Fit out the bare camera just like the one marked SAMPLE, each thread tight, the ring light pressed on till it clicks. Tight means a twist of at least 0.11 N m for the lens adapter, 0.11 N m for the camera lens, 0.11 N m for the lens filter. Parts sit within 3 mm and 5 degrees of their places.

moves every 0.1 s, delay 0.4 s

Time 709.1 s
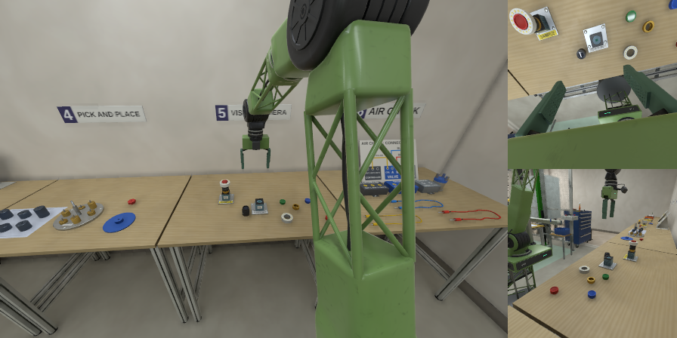C528 R501590425500600500600500507104e529482322

hold
B500497502
B500490506
B500481512
B500471519
B499462525
B498454530
B497448534
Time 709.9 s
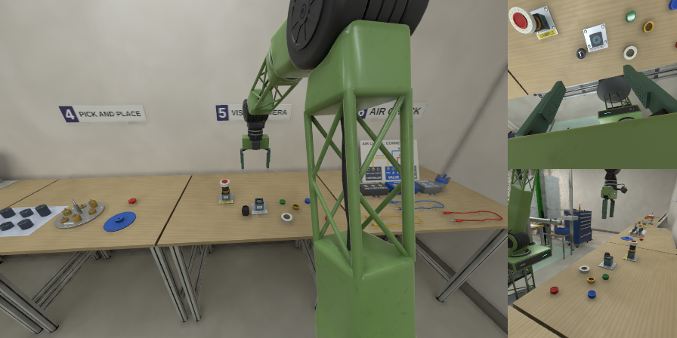C528 R502589423500600500600500508104e531481321

B496443538
B494438540
B491436542
B488435543
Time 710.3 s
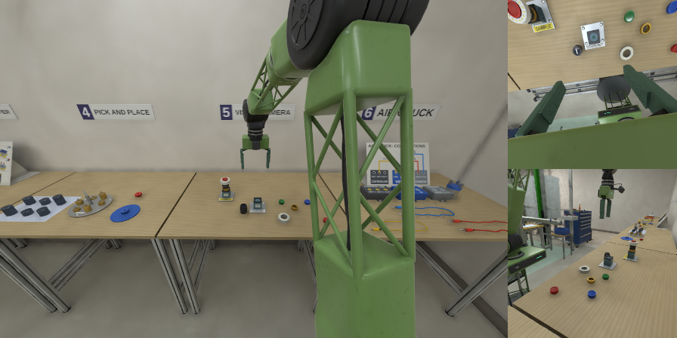C528 R501591423500600500600500509104e530484321

B487436542
B486438541
B484442539
B484448536
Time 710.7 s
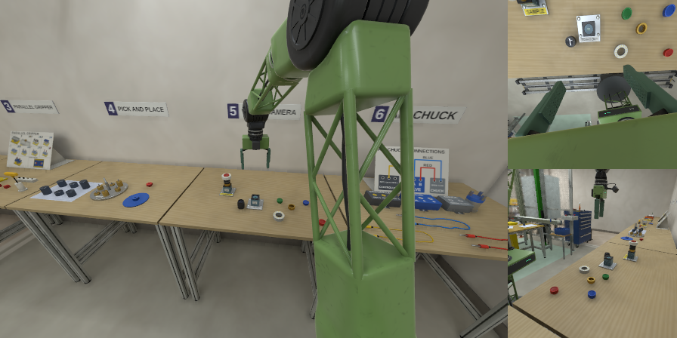C528 R503589422500600500600500509104e530481321

B485454532
B486462527
B487470522
B490478516
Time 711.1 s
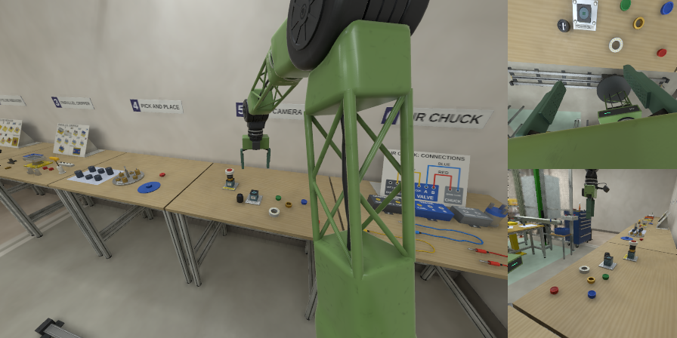C528 R503589420500600500599500511104e535481318

B495486510
hold
hold
hold
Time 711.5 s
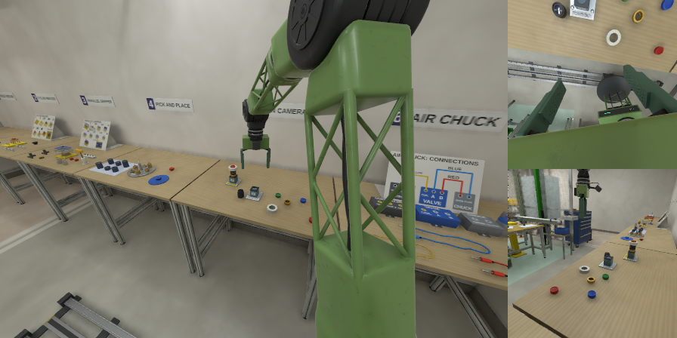C528 R504590428500600500600500508104e533482325

hold
hold
R501500500500499500460
R506503503500493500460
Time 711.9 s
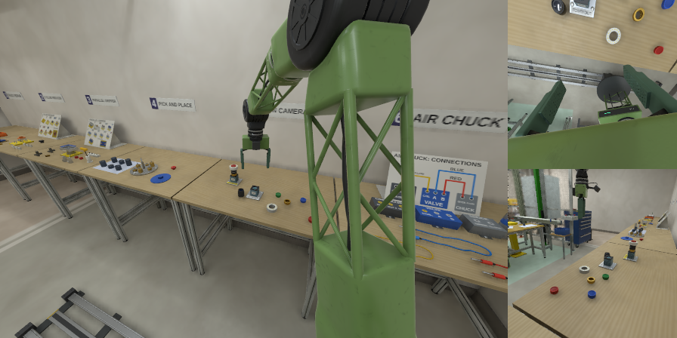C527 R500590426500600500600500508104e529482323

R513508506500485500460
R523524511500476500460
R531539514500469500500
R535547517500467500500
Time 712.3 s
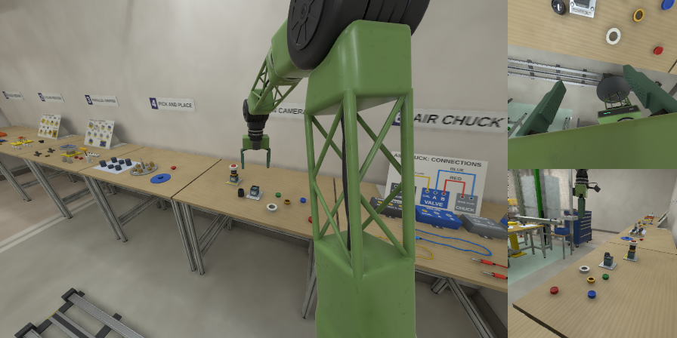C527 R501590426500600500600500510100e529482323

R535547516500466500500
R534547516500466500500
R534548516501466500500
R535548516501466499500
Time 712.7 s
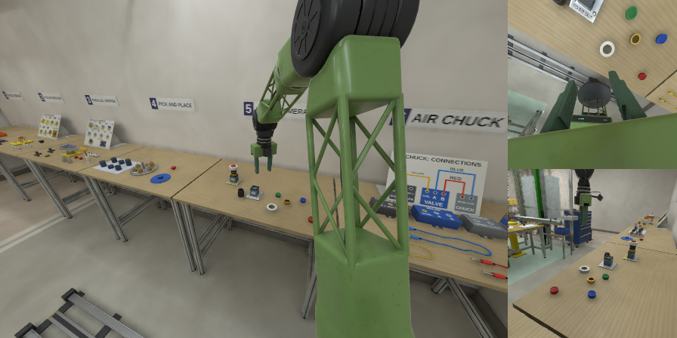C527 R514605432500600500585500552054e533486333

R535547516501466499500
R534548517500466500500
R533546515500466500500
R530543513501466500500
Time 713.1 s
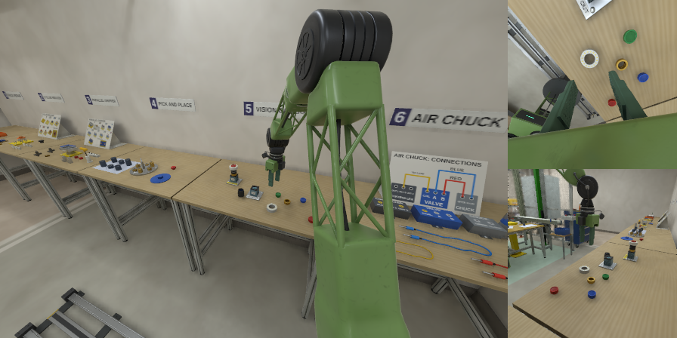C527 R527624438499600500554500584054e537491344

R524538511501467500500
R516528507500474499500
R507517504500483499500
R502507501501492500500
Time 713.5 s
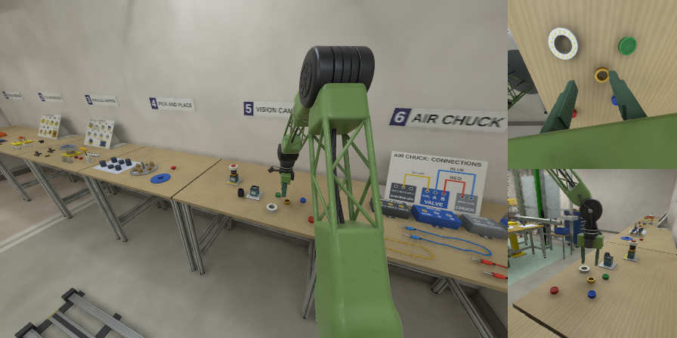C527 R543646446499600500499500600054e545503363

hold
hold
hold
R500504500
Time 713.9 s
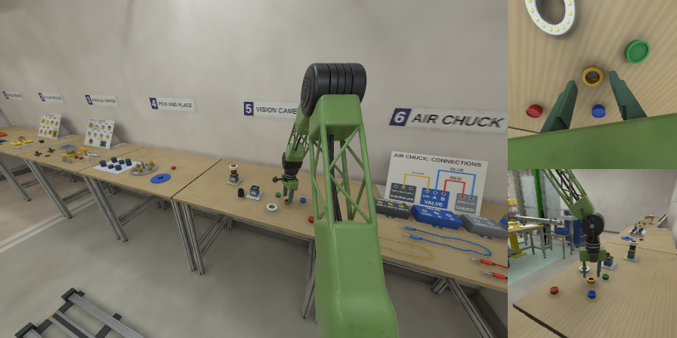C527 R547655448500600500471500596054e547507369

R500507500
R500511501
R500513500
R500512500
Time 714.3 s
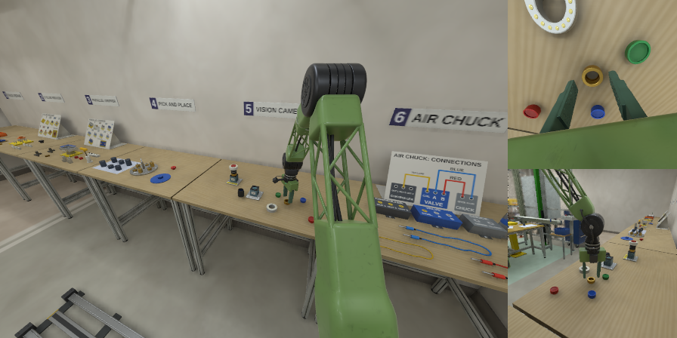C527 R547656448500600500471500596054e547507369

R500507500
hold
hold
R500500500500500500472
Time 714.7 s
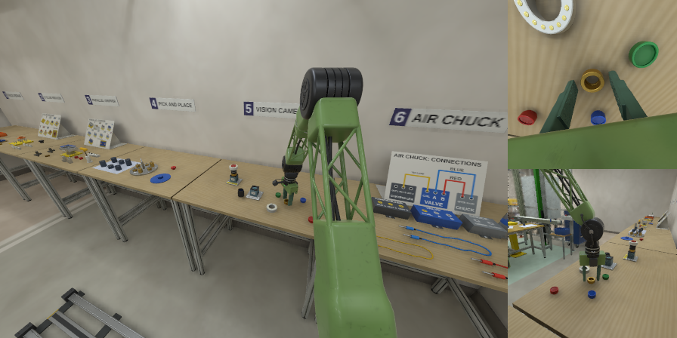C527 R547660448500600500471500596054e547509372

hold
hold
hold
hold
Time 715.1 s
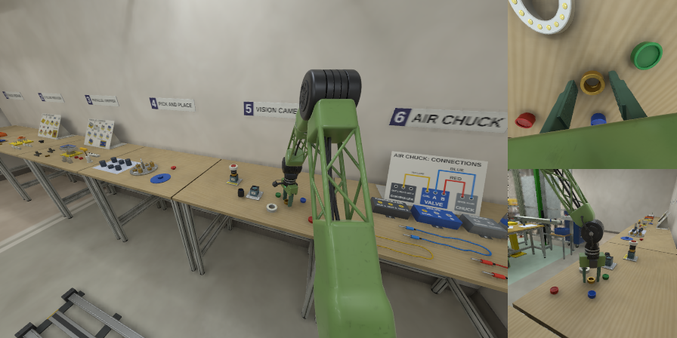C527 R547661448500600500471500596050e547510373

hold
hold
hold
R497492501500494500500
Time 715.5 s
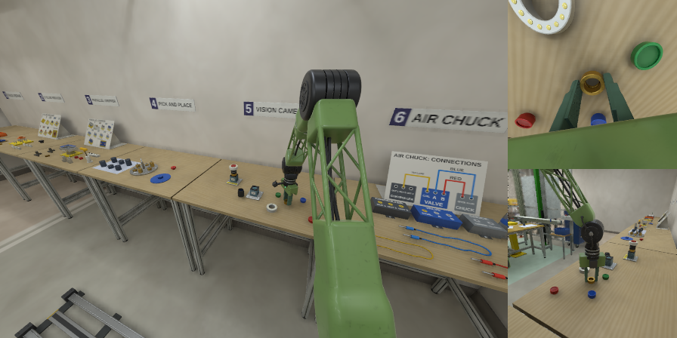C527 R547661448500600500471500596037e547510373

R492483503500487500500
R479475507500479500500
R467472512500473500500
R459472514500471500500
R457473514500471500500
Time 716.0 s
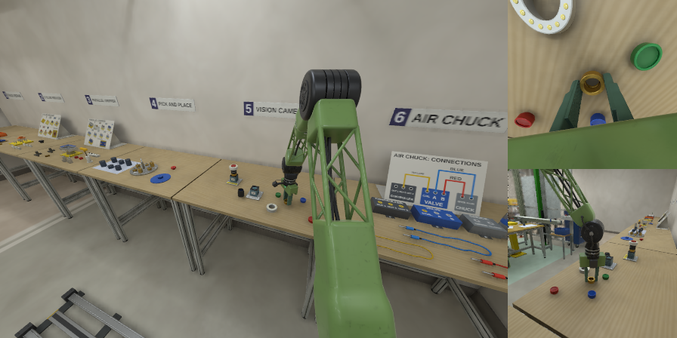C527 R546659448500600500465500594037e546509371

R456475515500471500500
R456475515500471500500
R457476516500471500500
R457477516500471500500
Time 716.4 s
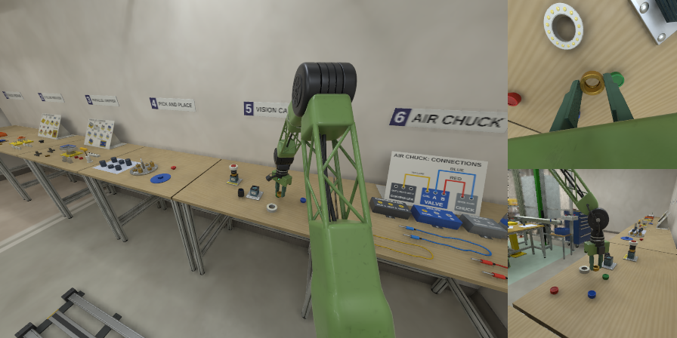C527 R532647453500600500432500573037e537506368

R460480514500471501500
R466484511500472501500
R477492508500479500500
R486499505500487500500
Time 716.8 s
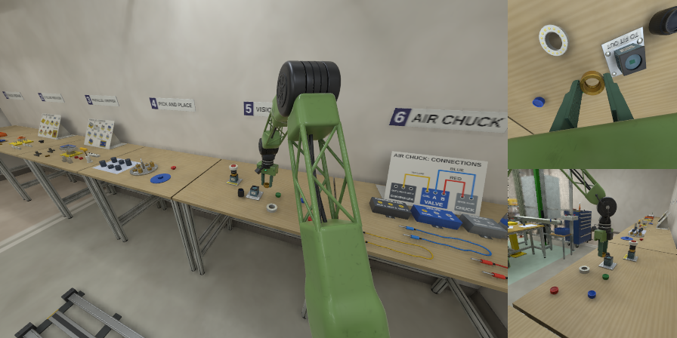C527 R513636460501600500407501536037e527507367

R494501503500493501500
hold
hold
hold
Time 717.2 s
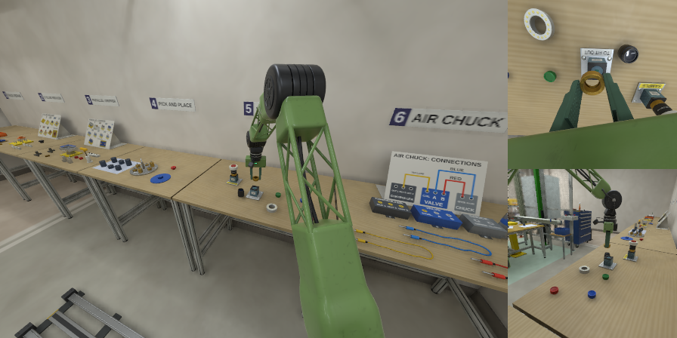C527 R500631464501600500400501501037e522508368

R502502505
R503506510
R502516509
R501524503
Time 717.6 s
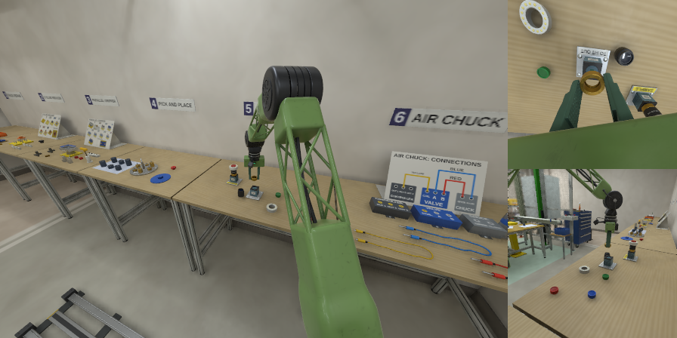C527 R499631465500600500400500497037e522509368

R501525500
R500523500
R500518500
R500513500
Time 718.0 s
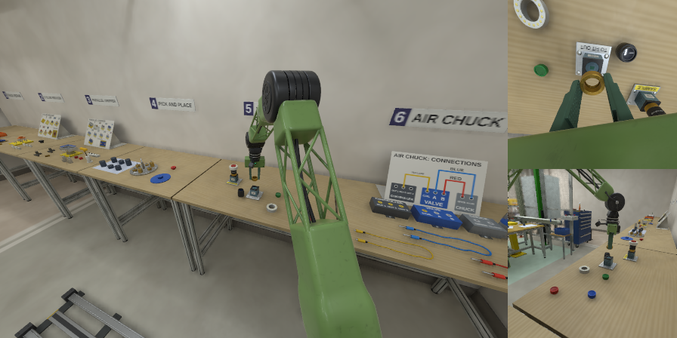C527 R499636467500600500400500497037e521512373

R500509500
R500507500500503500500
R500504500500517500500
R500502500500532500500
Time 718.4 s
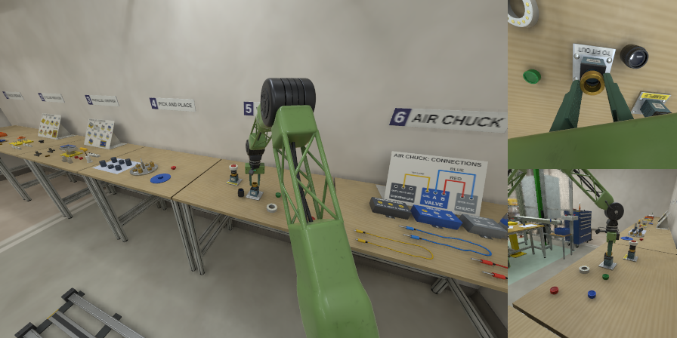C527 R500645468500600500400500497037e521515376

R500502499500539500500
R500502499500540500500
R500502499500540500500
R500502499500541500500
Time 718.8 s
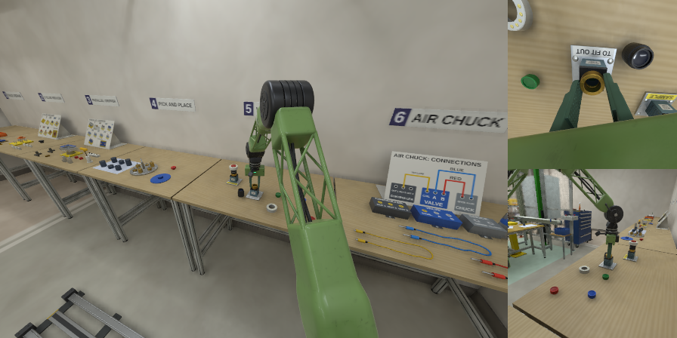C527 R500647468500600500401500514037e520516377

R500502499500541500500
R500502499500540500500
R500502499500540500500
R500502499500541500500
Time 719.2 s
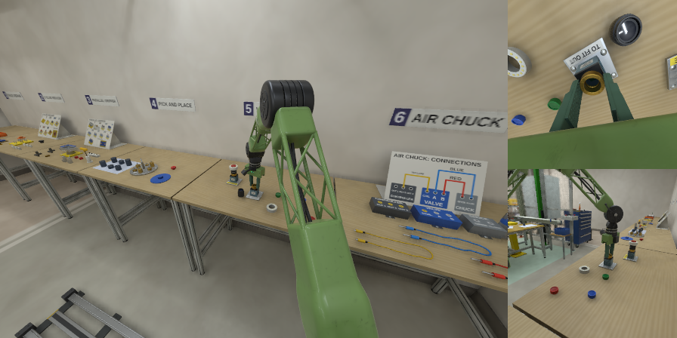C527 R500647468500600500421500562037e520516376

R500502499500541500500
R500502499500540500500
R500502499500540500500
R500502499500541500500
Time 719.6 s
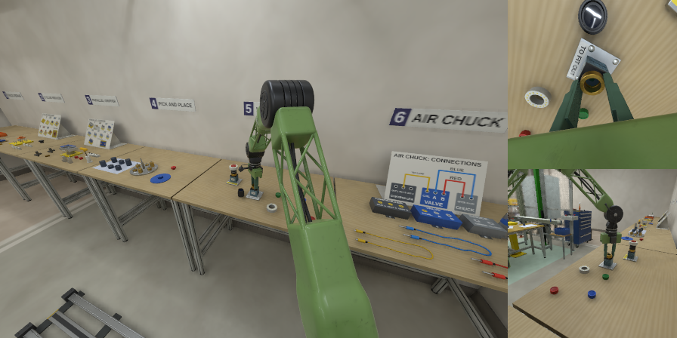C527 R500647468500600500478500597037e520516376

R500502499500541500500
R500502499500541500500
R500502499500540500500
R500502499500540500500
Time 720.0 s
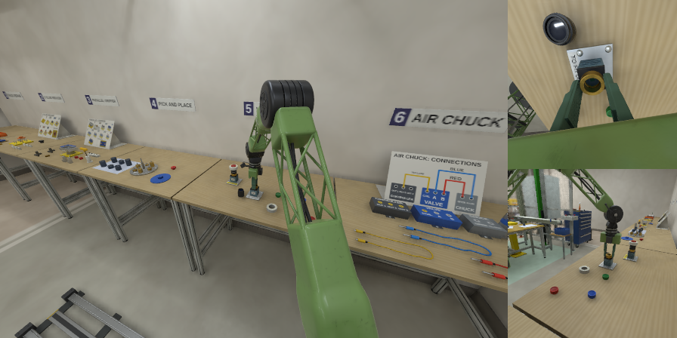C527 R500647468500600500537500593037e520516376

R500502499500541500500
R500502499500541500500
R499502499500540500500
R499502499500540500500
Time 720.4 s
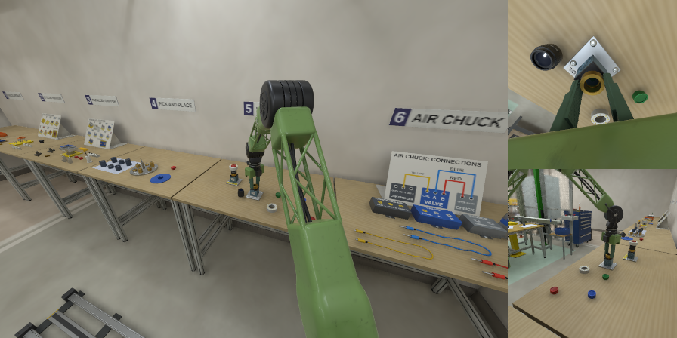C527 R500647468500600500583500555037e520516377

R500502499500541500500
R500502499500541500500
R499502499500540500500
R499502499500540500500
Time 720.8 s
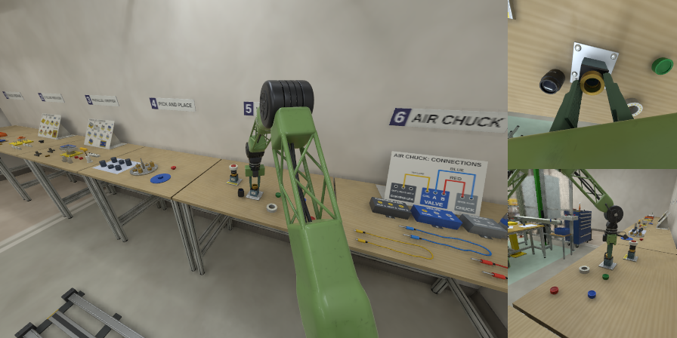C527 R500647468500600500600500506037e520516377

R499502499500541500500
R500502499500541501500
R500502499500540501500
R499502499500540500500
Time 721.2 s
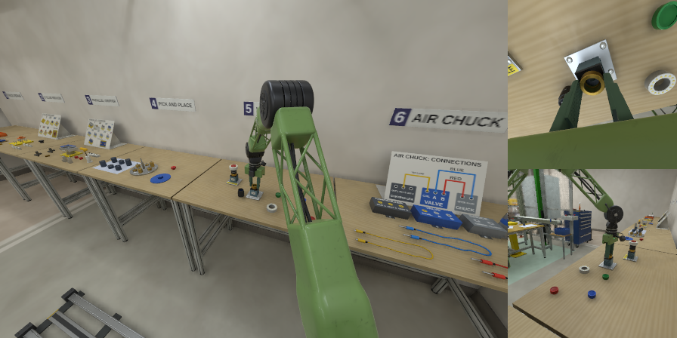C527 R500647468500600500581500442037e520516377

R499502499500541500500
R499502499500541500500
R500502500500540500500
R500502500500540500500
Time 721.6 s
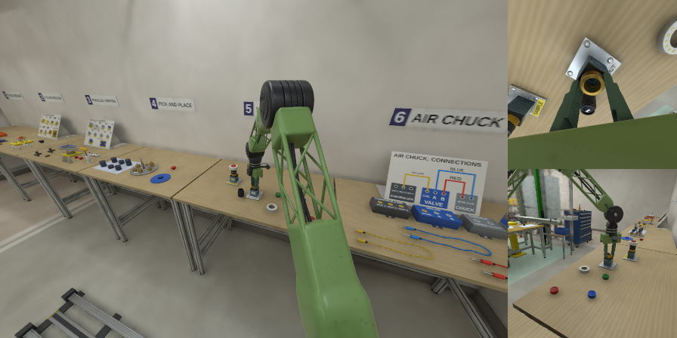C527 R500647468500600500534500406037e520516377

R500502500500541500500
R499502499500541500500
R499502499500541500500
R500502500500540500500
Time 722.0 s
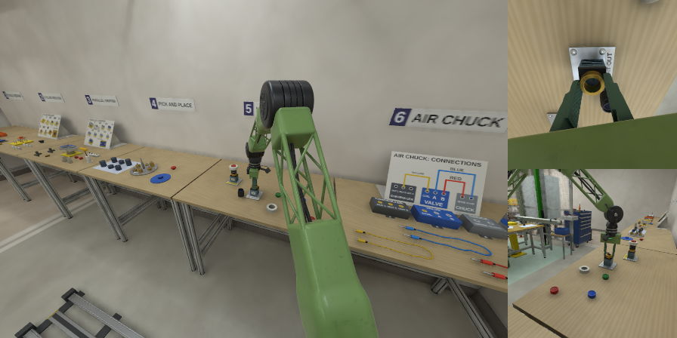C527 R500647468500600500474500403037e520516377

R500502500500537500500
R500502500500524500500
hold
R500502500500502500500
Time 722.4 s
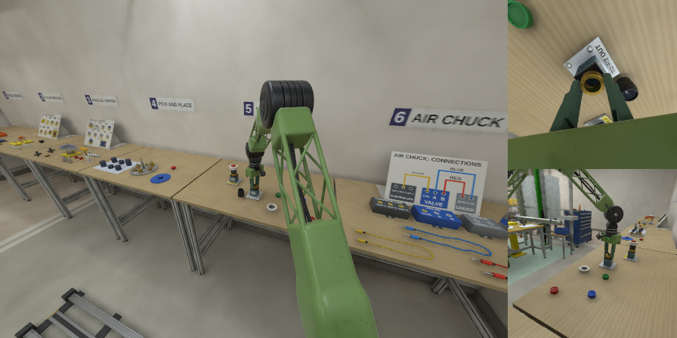C527 R500647468500600500424500435037e520516377

hold
R500500500500500500500
hold
hold
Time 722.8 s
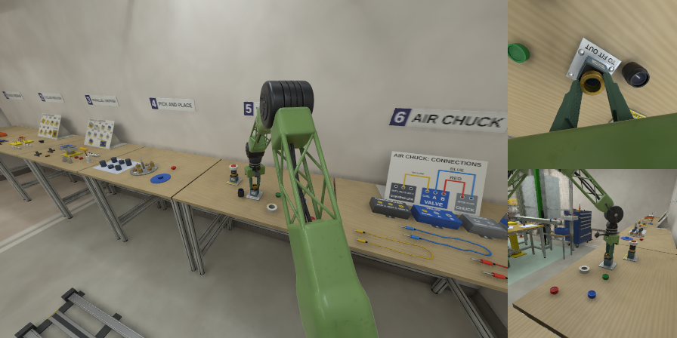C527 R500647468500600500409500459037e520516377

hold
R500500500500500500510
R500500500500500500509
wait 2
R500500500500499500500
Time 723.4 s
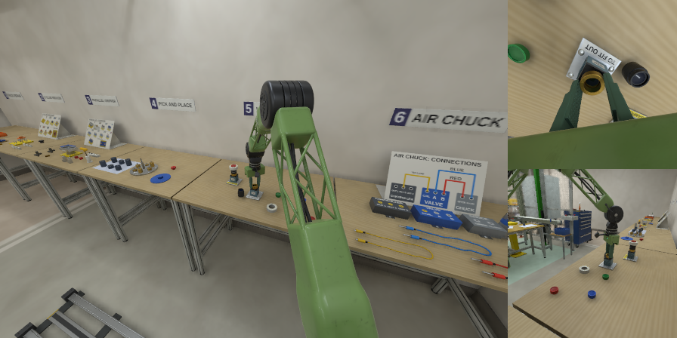C527 R500647468500600500409500459037e520516377

R500501500500487500500
R500501500500471500500
R499501500500462500500
R499501500500460500500
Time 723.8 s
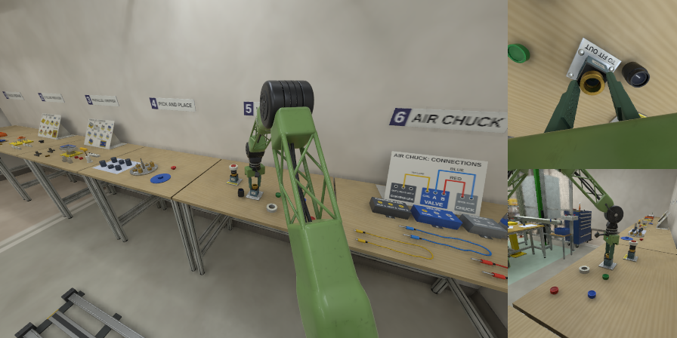C527 R500647468500600500409500459046e520516377

R500501500500460500500
R500500500500460500500
R500499500500460500500
R500500500500460500500
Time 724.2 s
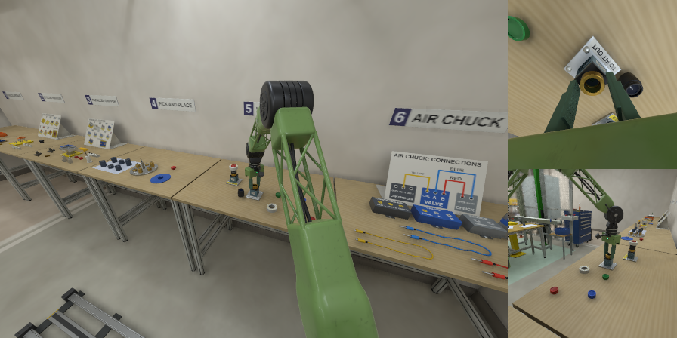C527 R499648468500600500435500424046e520516377

R500500500500460500500
R500500500500460500500
R500500500500461500500
R500500500500461500500
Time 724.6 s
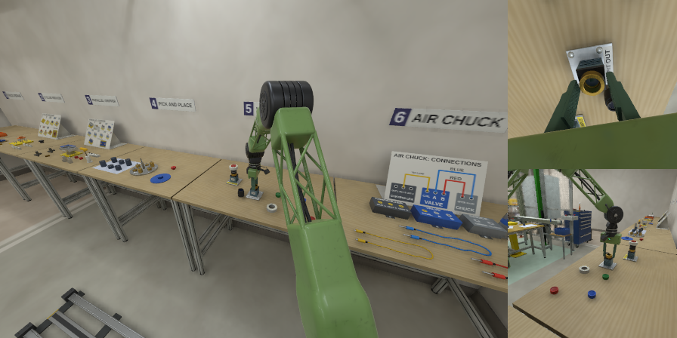C527 R499648468500600500482500402046e520516377

R500500500500460500500
R500500500500460500500
R500500500500460500500
R500500500500460500500
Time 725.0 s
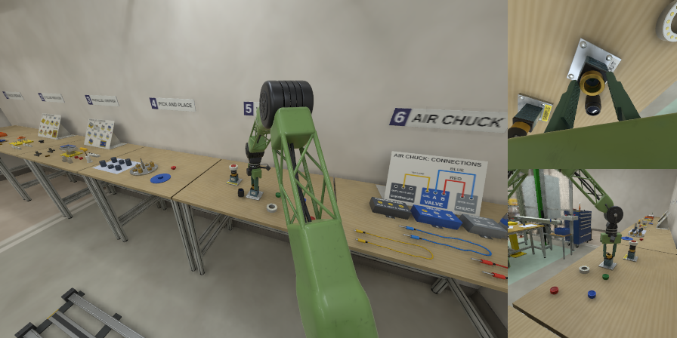C527 R500648468500600500547500412046e520516377

R500500500500460500500
R500500500499460500500
R500500500500461500500
R500500500500461500500
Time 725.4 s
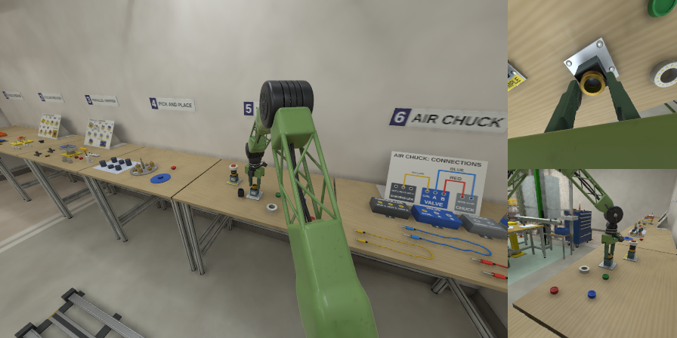C527 R500648468500600500589500455046e520516377

R500499499500460500500
R500500500500460500500
R500500500500460500500
R500500500500460500500
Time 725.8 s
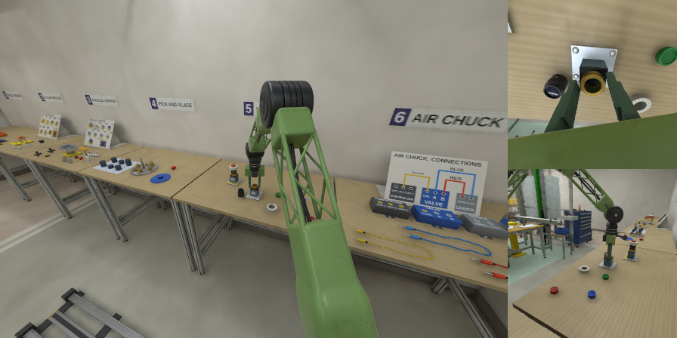C527 R500648468500600500599500513046e520516377

R500500500500460500500
R500500500500460500500
R500500500500461500500
R500500500500461500500
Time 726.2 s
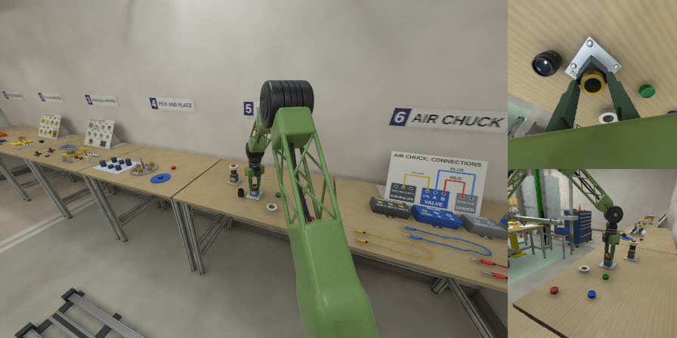C527 R499648468500600500574500568046e520516377

R500500500500460500500
R500500500500460500500
R500500500500460500500
R500500500500460500500
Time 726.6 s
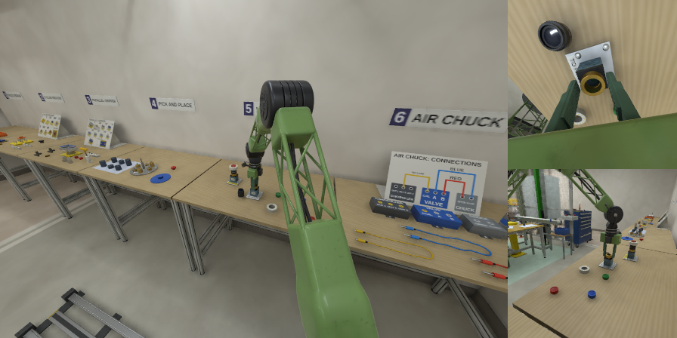C527 R499648467500600500523500597046e520516377

R500500500500460500500
R500500500500460500500
R500500500500460500500
R500500500500461500500
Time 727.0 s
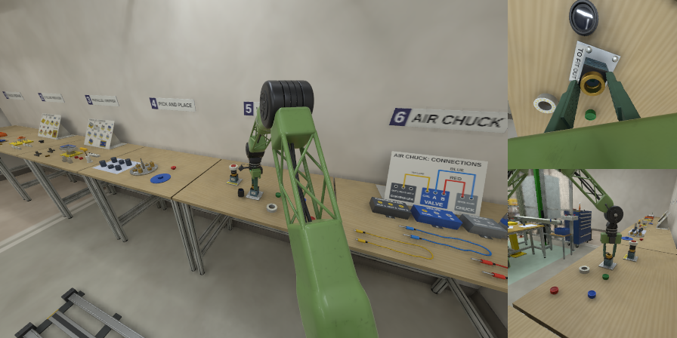C527 R499648468500600500470500595046e520516377

R500500500500461500500
R500500500500460500500
R500500500500462500482
R500500500500487500500
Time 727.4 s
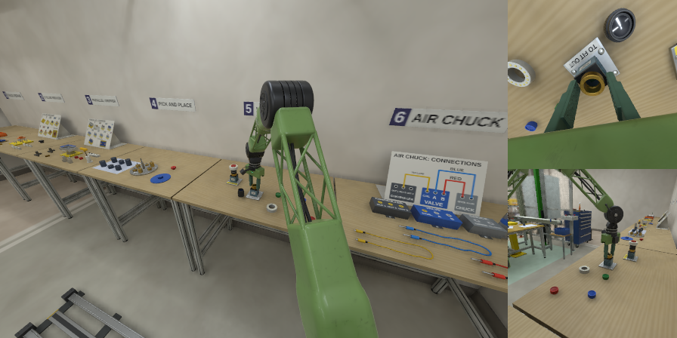C527 R500648468500600500417500555046e520516377

R500500500500519500500
R500500500501536500500
R500499500501540500500
R500499500500541500500
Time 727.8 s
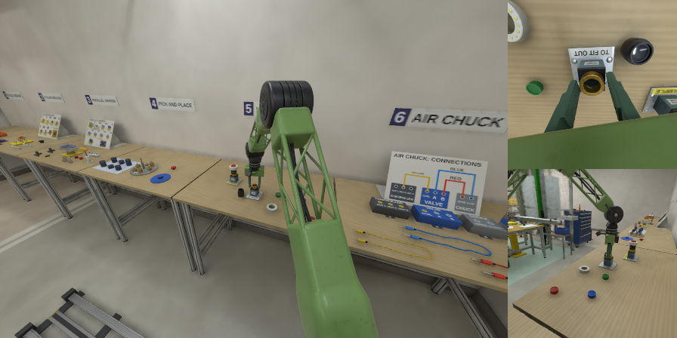C527 R500648468500600500400500507044e520516377

R500499500500541500500
R500499500500540500500
R500499500500540500500
R500499500500540500500
